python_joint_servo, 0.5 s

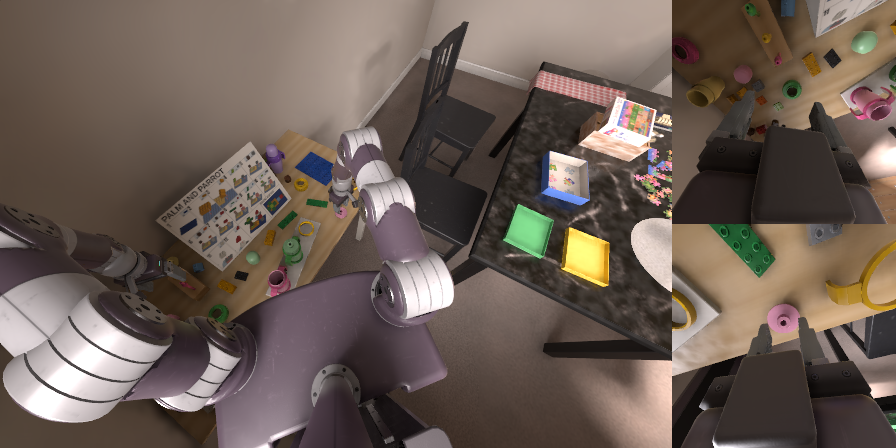R joints 3 82 -1 77 0 21 -33, 515 -215 55, 1 0 -100, 49 -87 0, 40. L joints 36 8 57 88 1 26 -37, 330 384 245, 0 -1 -100, 0 -100 1, 80. Torso joints 832. Base. Camera 4 -20 939, 44 -15 -89, -32 -95 0
right.servo_j([0.060, 1.435, -0.024, 1.351, 0.005, 0.372, -0.578])
right.gripper.move(0.040)
left.servo_j([0.632, 0.146, 0.996, 1.543, 0.013, 0.461, -0.642])
left.gripper.move(0.080)
torso.move(0.832)
base.move(0.000, 0.000, 0.000)

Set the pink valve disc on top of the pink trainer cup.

right.servo_j([0.062, 1.466, -0.021, 1.325, 0.006, 0.364, -0.580])
left.servo_j([0.629, 0.144, 0.997, 1.545, 0.013, 0.460, -0.638])
